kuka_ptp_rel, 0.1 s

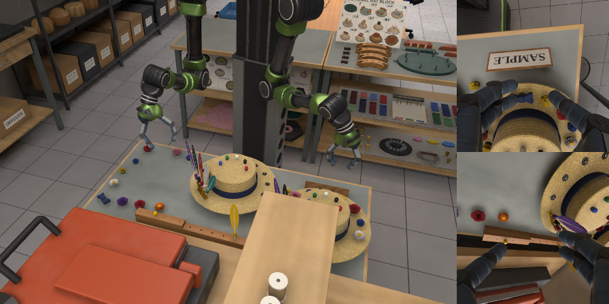R joints -10 -3 126 -10 -90 -116, 482 -108 240, 14 47 -87, -69 68 25, 67, tips 0 -43 145, 12 41 147, -12 41 146. L joints 60 -23 133 -20 -75 -150, 190 488 171, 0 0 -100, -3 100 0, 40, tips 0 29 146, 12 -28 146, -12 -28 146. Torso joints 731. Base. Camera 1324 677 1086, -67 -40 -62, -51 86 -1

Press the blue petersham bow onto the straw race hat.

R: PTP_REL {A1 1.42, A2 3.10, A3 -5.15, A4 -2.41, A5 -1.38, A6 2.41}
R: GRIP(68.0)
L: GRIP(39.5)
